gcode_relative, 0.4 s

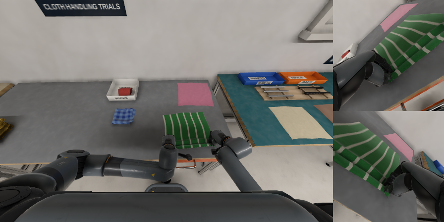R 387 -270 818, 0 0 -100, 100 7 0, 0, tips 16 39 124, 24 51 125, 6 54 125, -13 47 121. L 362 -24 816, 2 0 -100, -100 -1 -2, 0, tips 17 -46 120, 25 -59 124, 6 -51 122, -13 -52 121. Base. Head 0 52. Camera 123 0 1461, 62 0 -79, 0 -100 0

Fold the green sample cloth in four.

T1 G91 G1 X-0.5 Y-0.3 Z12.3 A0.1 B0.8 C0.1 S0.5
T2 G91 G1 X0.5 Y0.2 Z12.7 A0.2 B0.8 C0.0 S0.1
T2 M100 (thumb) -0.2 -2.2 -0.5
T2 M100 (index) 0.0 2.5 -0.8
T2 M100 (middle) 0.0 1.4 -0.6
T2 M100 (ring) 0.2 1.5 0.0
